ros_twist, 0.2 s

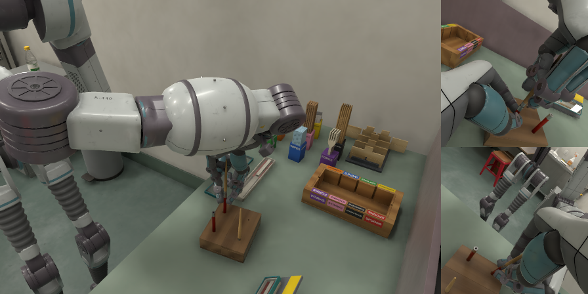R 558 307 151, -1 2 -100, -94 -35 0, 5, tips 22 40 154, 23 76 155, 9 55 93. L 552 311 87, 44 -75 -50, -86 -50 0, 0, tips 22 -48 153, 24 -72 155, 9 -56 79. Camera 976 -158 706, -56 59 -58, 73 68 0

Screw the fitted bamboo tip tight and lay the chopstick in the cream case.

right_twist: {linear: {x: 0.000, y: -0.005, z: 0.002}, angular: {x: -0.01, y: 0.01, z: 0.04}}
right_gripper: {position: 0.005}
right_thumb: {thumb_x: 0.000, thumb_y: 0.000, thumb_z: 0.000}
right_index: {index_x: 0.000, index_y: 0.000, index_z: 0.000}
right_middle: {middle_x: 0.000, middle_y: 0.000, middle_z: 0.000}
left_twist: {linear: {x: 0.000, y: 0.000, z: 0.000}, angular: {x: 0.00, y: 0.00, z: 0.00}}
left_gripper: {position: 0.000}
left_thumb: {thumb_x: 0.000, thumb_y: 0.000, thumb_z: 0.000}
left_index: {index_x: 0.000, index_y: 0.000, index_z: 0.000}
left_middle: {middle_x: 0.000, middle_y: 0.000, middle_z: 0.000}
